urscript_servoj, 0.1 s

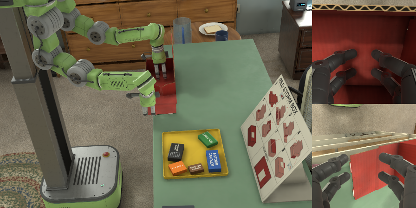R joints 24 -13 69 44 84 -142 -51, 474 -250 48, 1 50 -87, 0 87 50, 49, tips 18 -33 146, 18 32 146, -18 33 147, -18 -33 147. L joints -17 -1 55 48 42 -122 -31, 535 57 19, 6 -1 -100, 1 100 -1, 22, tips 18 19 146, 18 -19 146, -18 -21 146, -18 21 147. Torso joints 734. Base. Camera 572 -1769 1172, -4 81 -59, 100 -1 -8
servoj([0.4222, -0.2199, 1.1973, 0.7594, 1.4684, -2.4712, -0.8931]) # right
rq_move(155) # right
set_thumb([0.018, -0.033, 0.146]) # right
set_index([0.018, 0.032, 0.146]) # right
set_middle([-0.018, 0.033, 0.147]) # right
set_ring([-0.018, -0.033, 0.147]) # right
servoj([-0.3006, -0.0127, 0.9562, 0.8314, 0.7266, -2.1274, -0.5460]) # left
rq_move(210) # left
set_thumb([0.018, 0.019, 0.146]) # left
set_index([0.018, -0.019, 0.146]) # left
set_middle([-0.018, -0.021, 0.146]) # left
set_ring([-0.018, 0.021, 0.147]) # left
set_torso([0.734])
set_base([0.000, 0.000, 0.0000])

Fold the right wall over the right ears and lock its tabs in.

servoj([0.4288, -0.2790, 1.1438, 0.8314, 1.4158, -2.4119, -0.9638]) # right
set_index([0.018, 0.032, 0.147]) # right
servoj([-0.2988, -0.0204, 0.9292, 0.8433, 0.6970, -2.0893, -0.5730]) # left
rq_move(208) # left
set_thumb([0.018, 0.024, 0.148]) # left
set_index([0.018, -0.015, 0.146]) # left
set_middle([-0.018, -0.021, 0.147]) # left
set_torso([0.733])
set_base([0.000, 0.000, -0.0001])
